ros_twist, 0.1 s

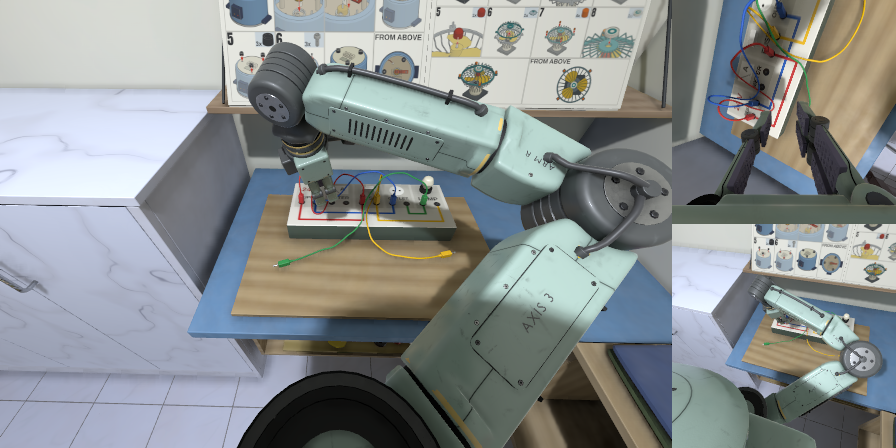R 665 39 1009, 37 -13 -92, -89 -33 -31, 32. Base. Camera 237 2 1348, 70 2 -72, 2 -100 0

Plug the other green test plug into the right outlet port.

twist: {linear: {x: -0.088, y: 0.158, z: -0.097}, angular: {x: 0.43, y: 0.56, z: 0.09}}
gripper: {position: 0.032}
cmd_vel: {linear: {x: 0.000, y: 0.000}, angular: {z: 0.00}}
